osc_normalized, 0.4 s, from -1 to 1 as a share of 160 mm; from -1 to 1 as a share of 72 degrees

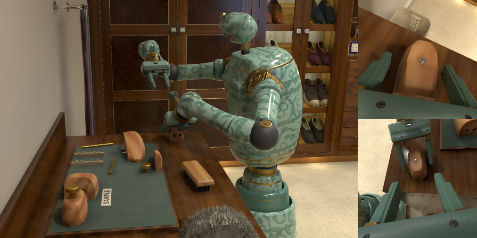R 474 45 188, -19 74 -64, 97 25 1, 50. L 435 171 42, 19 -74 -64, -97 -26 1, 75. Base. Camera 599 1671 499, -12 -96 -27, -99 12 1

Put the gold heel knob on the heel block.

[0.000, 0.000, 0.000, 0.000, 0.000, 0.000, 0.09, 0.080, 0.225, 0.234, 0.032, 0.015, 0.175, -0.37, 0.000, 0.000, 0.000]
